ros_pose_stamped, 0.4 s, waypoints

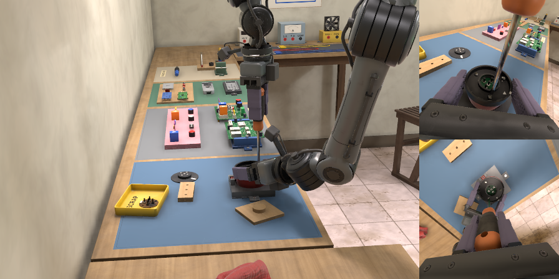R 331 54 206, -2 0 -100, -48 -88 1, 33. L 343 37 57, 43 -85 -31, -89 -45 0, 81. Base. Camera 505 1181 544, -5 -94 -33, -100 6 -4
right_pose: {position: {x: 0.3308, y: 0.0536, z: 0.2058}, orientation: {x: 0.969, y: -0.246, z: -0.009, w: 0.001}}
right_gripper: {position: 0.0328}
left_pose: {position: {x: 0.3429, y: 0.0370, z: 0.0573}, orientation: {x: 0.691, y: -0.423, z: 0.499, w: 0.308}}
left_gripper: {position: 0.0806}
base: {forward: 0.0000, left: 0.0000, turn_left: 0.000}

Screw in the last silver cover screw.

right_pose: {position: {x: 0.3295, y: 0.0423, z: 0.2124}, orientation: {x: 0.984, y: 0.177, z: -0.007, w: 0.006}}
right_gripper: {position: 0.0195}
left_pose: {position: {x: 0.3423, y: 0.0375, z: 0.0573}, orientation: {x: 0.691, y: -0.423, z: 0.499, w: 0.308}}
left_gripper: {position: 0.0719}
